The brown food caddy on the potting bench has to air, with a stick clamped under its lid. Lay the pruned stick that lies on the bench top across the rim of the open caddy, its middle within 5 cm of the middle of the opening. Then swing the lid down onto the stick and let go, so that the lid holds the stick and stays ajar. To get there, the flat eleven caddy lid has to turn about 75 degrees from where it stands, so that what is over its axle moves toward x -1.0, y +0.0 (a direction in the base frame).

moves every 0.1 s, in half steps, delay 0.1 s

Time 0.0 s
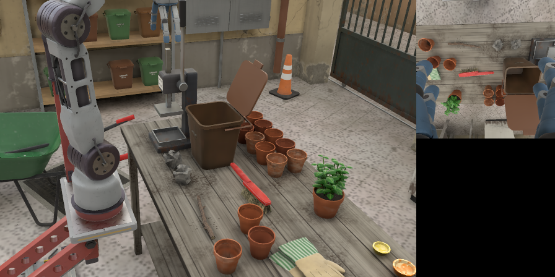C529 R473596587500600500463500593126t518426647i518574647m482574647r482426647e411576529

hold
R504510498500504500500t500504500i500496500m500496500r500504500
R508526497500510500500t500507500i500493500m500493500r500507500
R516550493500516500500t500510500i500491500m500490500r500509500
R523568489500524500500t500510500i500490500m500490500r500510500
R531586488500530500500t500508500i500490500m500490500r500510500
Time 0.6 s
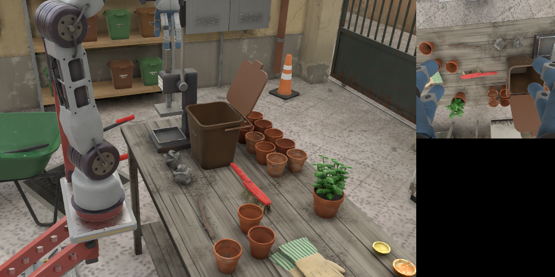C529 R476604585500600500473500596110t518437647i518563647m482563647r482437647e409576527

R533596484500534500500t500506500i500489500m500490500r500511500
R535604482500536500500t500505500i500489500m500489500r500511500
R535604480500538498500t500506500i500489500m500489500r500511500
R535604480500538498500t500507500i500489500m500489500r500511500
R536604478500536500500t500508500i500489500m500489500r500511500
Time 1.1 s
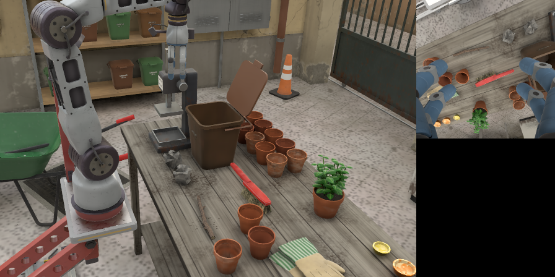C529 R483627581500600500501500600086t518446647i518548647m482548647r482452647e407576527

R536604478500536500500t500508500i500489500m500489500r500511500
R534604478500536498500t500508500i500489500m500489500r500511500
R532604476500538498500t500508500i500495500m500495500r500505500
R534604474500538500500t500508500i500495500m500495500r500505500
R534604472500536500500t500509500i500496500m500496500r500504500
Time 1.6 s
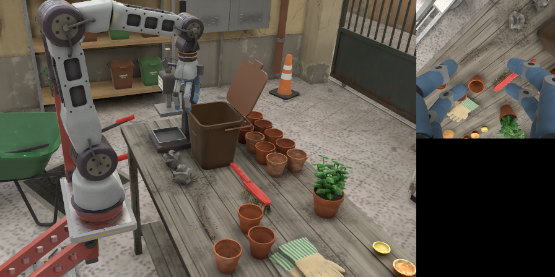C529 R492654575499600500533500594060t518459647i518535647m482535647r482465647e409576530

R532602472500536498500t500501499i500497499m500497499r500503499
R532604470500536498500t500508498i500487497m500487497r500513497
R532604470500538498500t500502500i500499500m500499500r500501500
R530604470500538500500t500504501
R528604470500536500500t500501501
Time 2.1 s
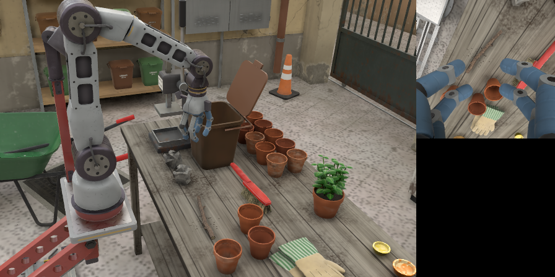C529 R500680568500600500561500579044t518467646i518527646m482527646r482473646e420575536

R528604470500536500500
R524606472498536498500
R520608475498538498500
R518608477500536498500
R515608481500536498500
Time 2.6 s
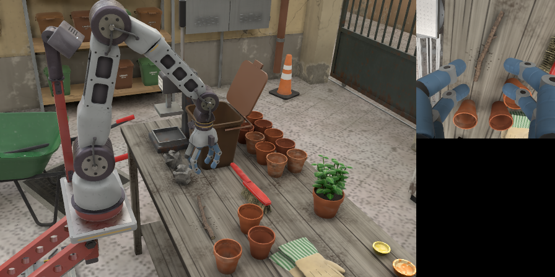C529 R505707561500600500583500555046t518469647i518530647m482530647r482470647e439577542

R513610483500536500500
R509612489500538500500
R507612490500538500500
R504604494500528498500
R502592496500514498500
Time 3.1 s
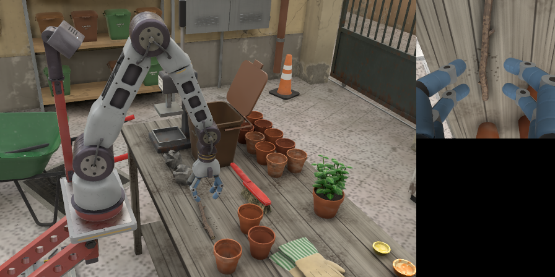C529 R508735558499600500596501526046t518469647i518531647m482531647r482470647e465586547

R500572500
R500554500
R500532500500500500500
hold
hold
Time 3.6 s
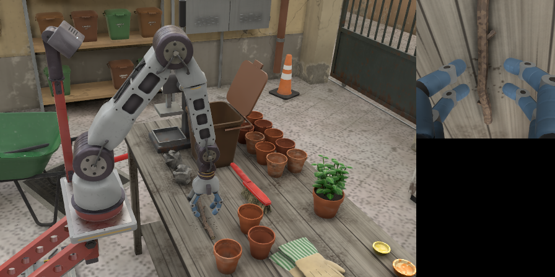C529 R508750557500600500597500523046t518469647i518531647m482531647r482470647e481596551

Rt500501500i500499500m500499500r500501500
R498504500t500504500i500496500m500496500r500503500
R498508500t500504499i500494499m500494499r500506499
R498512498t500510497i500486496m500486496r500515496
R498510498500498500500t500502499i500498499m500498499r500502499
R498510498t500499501i500503501m500503501r500497501
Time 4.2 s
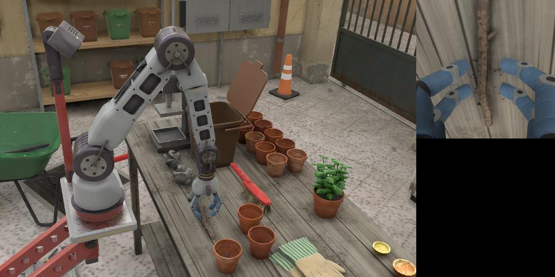C529 R508751557500600500597500523034t518474646i518524646m482524646r482476646e482597551

R498510498
R498512498
R498512500500498500500
R498512500
R500512500
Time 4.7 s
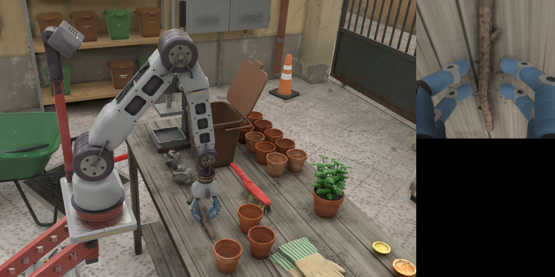C529 R507754557500600500597500524037t518473647i518526646m482526646r482474646e485599551

R500512500
R500512500
R500512500
R500512500
R500500500
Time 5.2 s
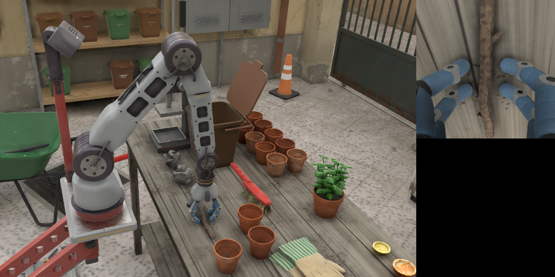C529 R507756557500600500597500524037t518473647i518526646m482526646r482473646e487601552

Ri500501500
Rm500501500
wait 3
Rt500502500i500499500m500499500r500501500
Rt500505500i500496500m500495500r500504500
Rt500505500
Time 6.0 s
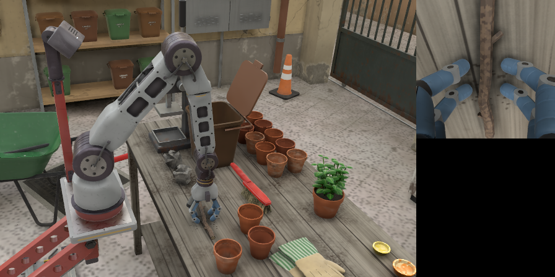C529 R507756557500600500597500524038t518474647i518527646m482527646r482473646e487601552

Rt500505500i500496500m500495500r500504500
Rt500505500i500496500m500495500r500504500
Rt500505500i500496500m500496500r500504500
Rt500505500i500496500m500496500r500504500
Rt500505500i500496500m500495500r500504500
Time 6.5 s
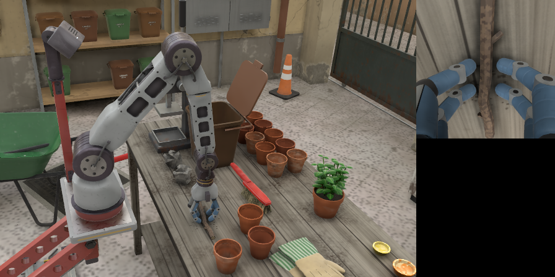C529 R507756557500600500597500525022t518483647i518520646m482519646r482480646e487601552

Rt500505500i500496500r500504500
Rt500505500i500496500m500495500r500504500
Rt500500499i500500501m500501500r500504500
Rt500499499m500501500r500504500
Rt500504498i500495498m500495498r500503499
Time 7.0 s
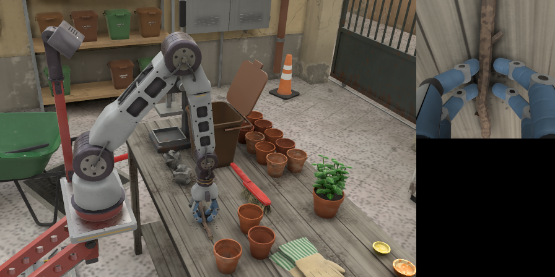C529 R507756557500600500597500525016t518486647i518518647m482516647r482484647e487601552

Rt500509497i500489496m500488496r500509496
Rt500513495i500483493m500483493r500515493
Rt500513495i500482493m500482493r500516493
hold
Rr500515494
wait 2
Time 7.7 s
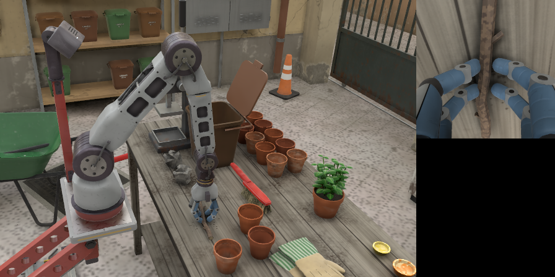C529 R507756557500600500597500525013t518488646i518517646m482515646r482486646e487601552

R500482500
R500460500
R500430500
R500410500
R500392500
R500384500500498500500
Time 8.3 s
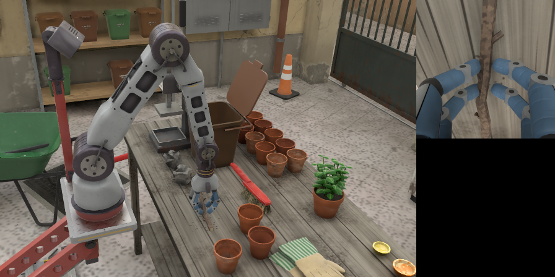C529 R507744557500600500597500524013t518488646i518517646m482515646r482486646e476592549

R500380502
R500380504500496500500
R503384512500496500500
R507388522500496500500
R509400539500496502500
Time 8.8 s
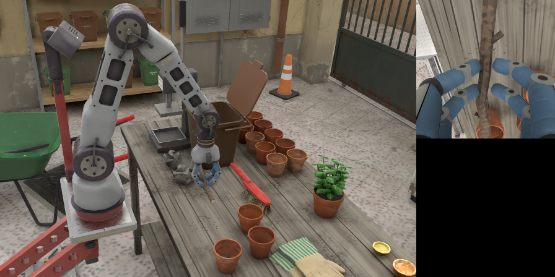C529 R507715558501600500596499527013t518488646i518517646m482515646r482486646e448579543

R512412555500496502500
R519432575500496500500
R522448590500496500500
R527468604
R529482610500496500500
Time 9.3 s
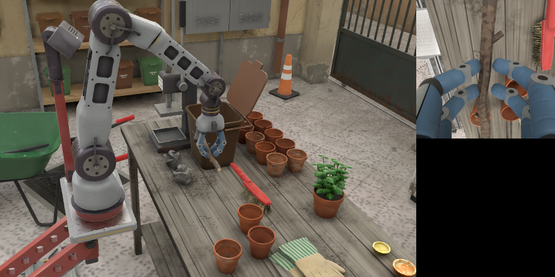C529 R511694573501600500595499530013t518488646i518517646m482515646r482486646e439577544

R528494614500496500500
R528498614500496500500
R528500616502496500500
R528500616502496500500
R528500616502496500500
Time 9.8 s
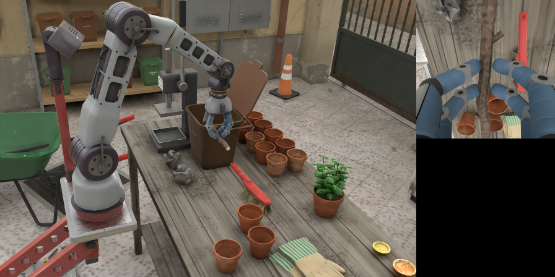C529 R519692604500600499594500533013t518488646i518517646m482515646r482486646e452583560

R528500614502496500500
R527500606502496500500
R524500594
R519500573500498500500
R513500551
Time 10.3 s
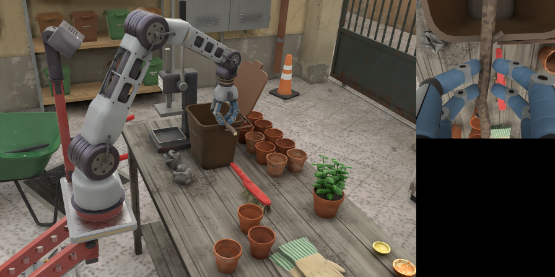C529 R526692629500600499593500536013t518488646i518517646m482515646r482486646e460590572

R506500526
hold
hold
hold
B500504500
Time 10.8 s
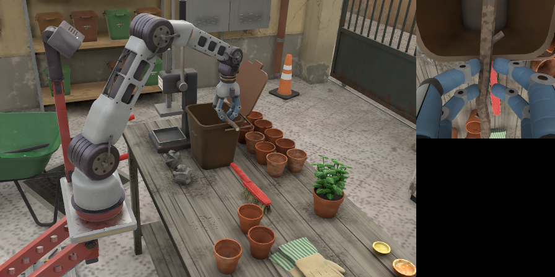C529 R527692636500600499593500536013t518488646i518517646m482515646r482486646e463593576

B500516500
B500533500
B500548500
Rt500513495r500514495 B500556500
B500555500
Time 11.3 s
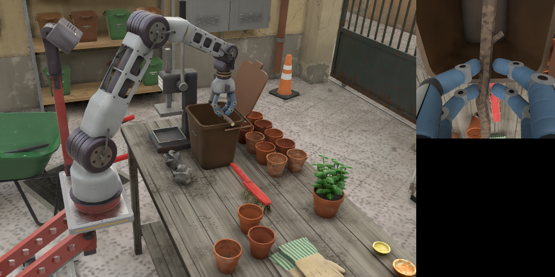C529 R522692648500600500593500536013t518488646i518517646m482515646r482486646e459593586

B500546500
B500530500
B500513500
hold
hold
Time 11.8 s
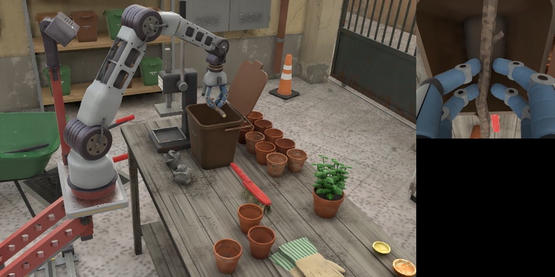C529 R516692664500600499593500536013t519488646i518517646m482515646r482486646e451593605

hold
hold
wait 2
R500504500
R498508500
R498512500
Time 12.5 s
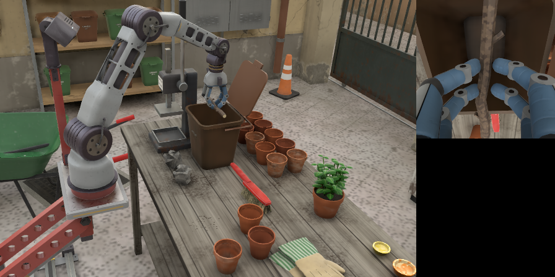C529 R516693664500600499593500536013t519488646i518517646m482515646r482486646e452593605

R498512498
R500512498
R498512498
R498510500
R498510500
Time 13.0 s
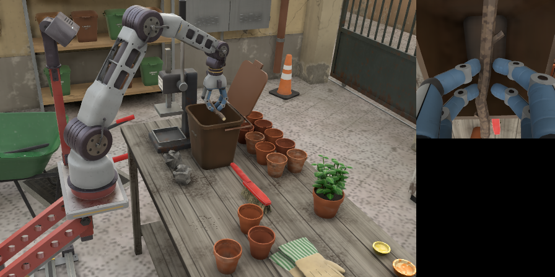C529 R515696663500600499593500536013t519488646i518517646m482515646r482486646e452594605

R500510500
R500512500
R500512500
R500512500
R500510500
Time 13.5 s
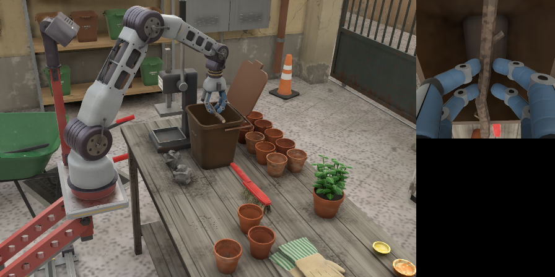C529 R515698663500600499593500536013t519488646i518517646m482515646r482486646e453595606

R500510500
R500510500t500514494i500483494m500484494
R500512500
R500500498
hold
R500500500
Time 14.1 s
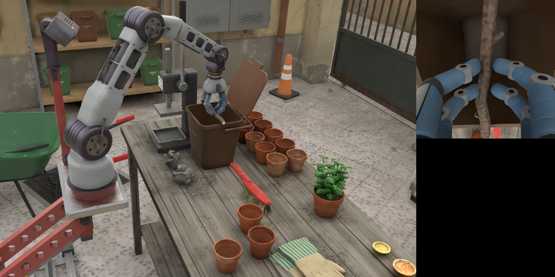C529 R515699663500600500593500537013t519488646i518517647m482515646r482486646e453595606

hold
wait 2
R500500498t500507497i500491497m500491497r500507498
R500498498t500499500i500499500m500499500r500501500
R500496500i500501500m500501500r500499500
R500494500
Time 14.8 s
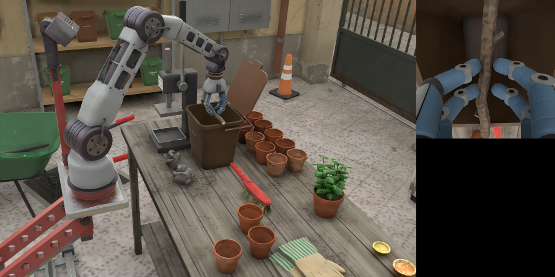C529 R515699663500600499593500536015t519487647i518518647m482516647r482485647e453595606

R500484500t500500499i500501500m500501500r500499500
R500468500t500499500i500501500
R504444502t500495500i500505500m500505500r500495500
R510422505502500496500t500490500i500507499m500508499r500492499
R522408507505500490500t500488500i500510500m500510500r500489500
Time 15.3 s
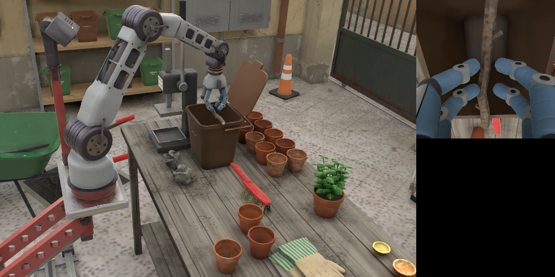C529 R516693663500600499593500536020t519485646i518521647m482518647r482483647e451593604

R535402512507500484500t500488500i500511500m500511500r500488500
R549404519507500480500t500489500i500511500m500511500r500488500
R555408522509500479500t500492500
R557412524509500479500t500495500i500504500
R559412522509500479500i500501500r500498500
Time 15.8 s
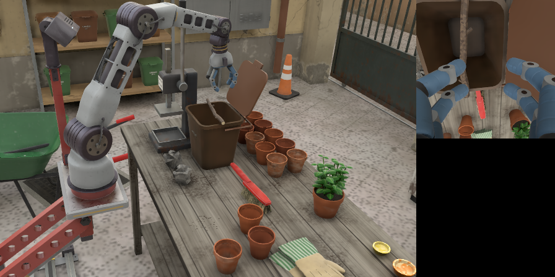C529 R527667668515599506592484536054t519466646i518536647m482534647r482466646e448590601

R563416524507500478500i500499500
R568422527507500478500
R576436531509500479500
R584450534509500481500
R584470534505500486500
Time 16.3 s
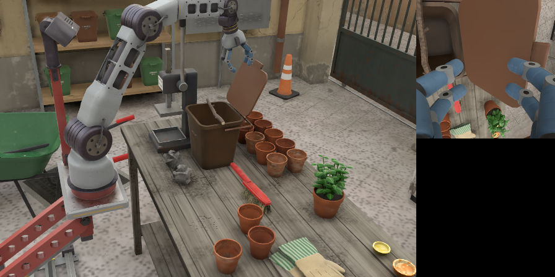C529 R542649674531594512588467534055t519465646i518535647m482535647r482465646e452593603

R576486531
R559496524
R541500515
R522500507
hold
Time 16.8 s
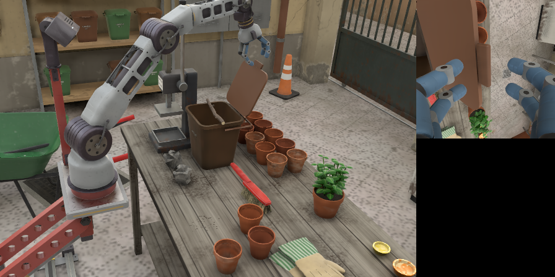C529 R559645680536592514586461534054t519465646i518535647m482535647r482465646e466606612

hold
hold
R500516504t500503500i500496500m500496500r500503500
R500532506t500507500i500493500m500493500r500507500
R496544506t500510500i500490500m500490500r500510500
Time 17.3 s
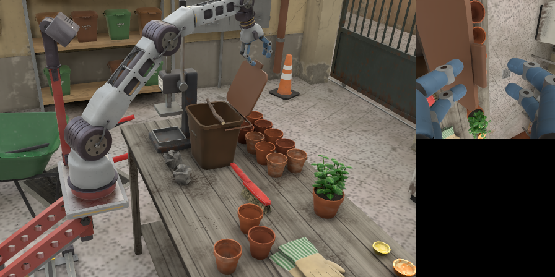C529 R561647681536592514586461534051t519467647i518534647m482533647r482466646e466607613

R490544499t500501500i500498500m500498500r500501500
R484536497t500505499i500492498m500492498r500507499
R480524493t500502500i500498500m500498500r500501500
R473506490t500505500i500495500m500496500r500504500
R463490484t500501500i500499500m500499500
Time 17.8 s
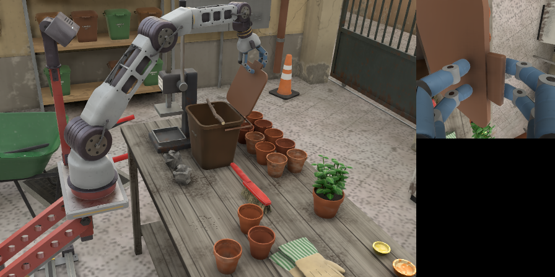C529 R558655681536592514586461534034t519475646i518525646m482525646r482474646e463603611

R451482481502500498500t500504499i500492498m500492498r500508498
R439480476502500494500t500508497i500487496m500486496r500514496
R432482471503500490500t500509497i500486495m500486495r500514495
R426488469505500488500t500508498i500489497m500489497r500511497
R424496469505500488500t500494502i500509503m500509503r500492503
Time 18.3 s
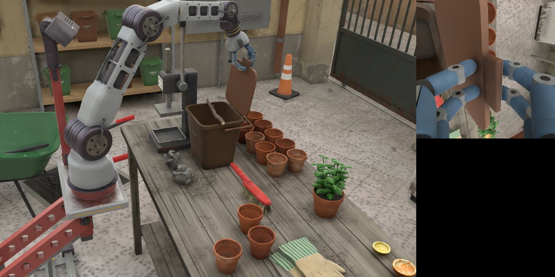C529 R543651675541590516584456533015t519484644i518514643m482514643r482484644e446589599

R422500469505500488500t500492503i500512504m500511504r500490504
R424510471505500486500t500492503i500513504m500512504r500489504
R426516469505500486500t500498501i500504501m500504501r500497501
R428526471505500488500i500499499m500499499r500501499
R430532471505500488500i500497499m500497499
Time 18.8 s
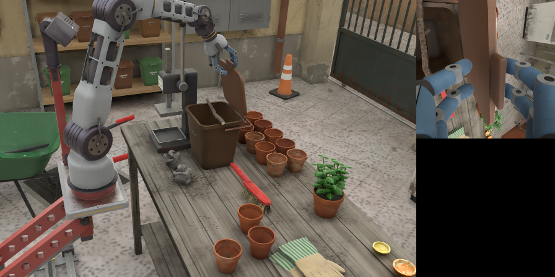C529 R524653667551583521577445531033t519476647i518525647m482525647r482475648e428579586

R432538473505500486500t500501500
R434542474505500486500
R437548476505500488500
R441552476505500488500
R447558478505500486500
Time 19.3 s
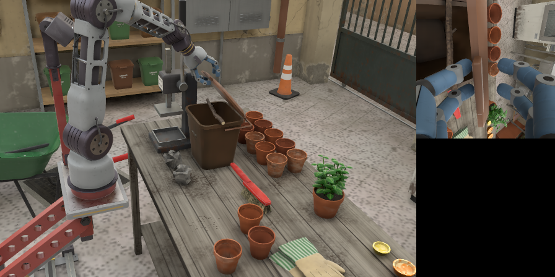C529 R509662661560577524571436528030t519477647i518523646m482523646r482477646e418577578

R451564481505500486500
R457568483505500486500
R461570485507502488500
R469566490507500488500
R476560492505500490500
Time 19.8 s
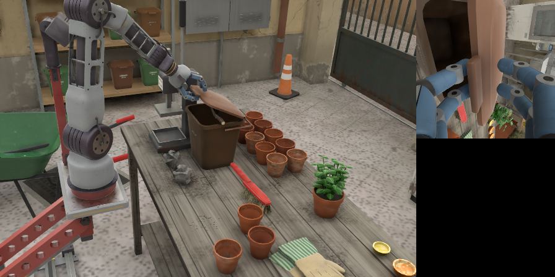C529 R497678657568568527563427525030t519477647i518523646m482523646r482477646e415576577

R484548493502500494500
R488536495
R496518498
R500506500
hold
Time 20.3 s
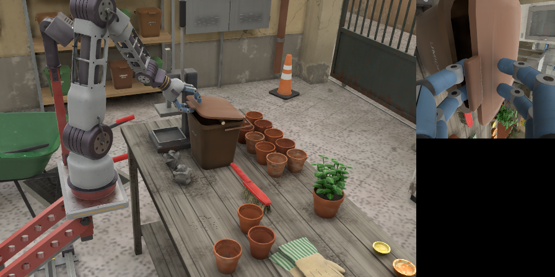C529 R493689655571564528560423524030t519477647i518523646m482522646r482477646e418577583

R500500500
hold
R500502500t500497500i500503500m500504500r500497500
R500506500t500493500i500507500m500507500r500493500
R498508500t500490500i500510500m500510500r500490500
R498508500t500489500i500511500m500511500r500489500
R490506495t500489500i500511500m500512500r500489500
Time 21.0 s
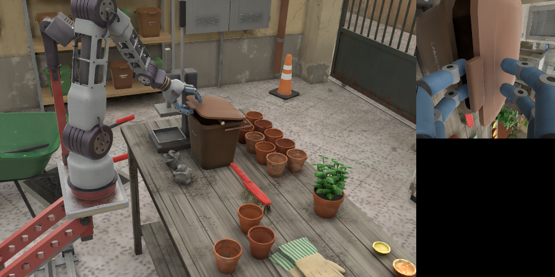C529 R493690655571564528560424524042t519471647i518529647m482529647r482471647e418577583

R477502490t500490500i500511500m500511500r500489500
R463492485
R461480485498500504500
R471462486495500510500
R483444491493500518500
